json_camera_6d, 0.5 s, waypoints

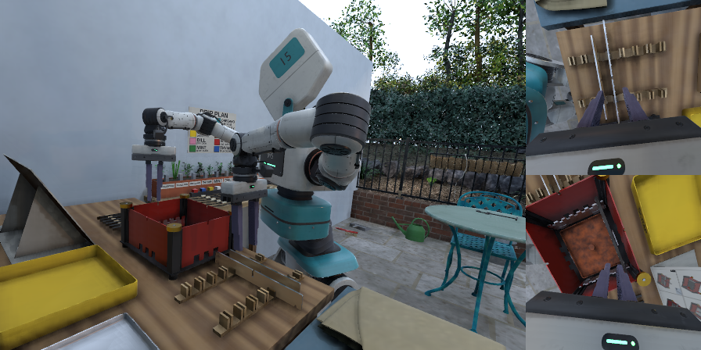R -353 72 839, -2 100 2, -93 -1 -36, 16. L -45 180 685, 0 100 8, -64 6 -76, 45. Base. Camera 387, 7 -99 -14
{"right": {"position": [-0.353, 0.072, 0.839], "rotation": [0.358, 0.025, -0.933, -0.933, -0.013, -0.359], "gripper": 0.016}, "left": {"position": [-0.045, 0.180, 0.685], "rotation": [0.765, 0.047, -0.642, -0.643, 0.062, -0.763], "gripper": 0.045}, "base": [0.000, 0.000, 0.000]}

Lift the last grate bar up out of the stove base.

{"right": {"position": [-0.303, 0.091, 0.763], "rotation": [0.783, 0.005, -0.622, -0.621, 0.062, -0.781], "gripper": 0.016}, "left": {"position": [-0.045, 0.180, 0.685], "rotation": [0.765, 0.047, -0.642, -0.644, 0.063, -0.763], "gripper": 0.045}, "base": [0.000, 0.000, 0.000]}
